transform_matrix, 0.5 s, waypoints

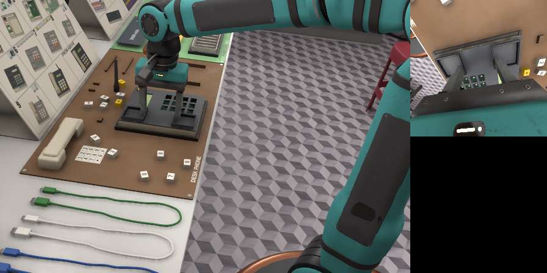R 530 -81 39, 0 0 -100, 94 33 0, 69. Camera 49 745 635, 33 -75 -57, -89 -45 8
matrix: -0.332 0.943 0.001 0.530 0.943 0.332 -0.002 -0.081 -0.002 0.000 -1.000 0.039; gripper: 0.069

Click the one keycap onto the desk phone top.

matrix: -0.332 0.943 -0.001 0.530 0.943 0.332 -0.002 -0.081 -0.001 -0.001 -1.000 0.038; gripper: 0.084
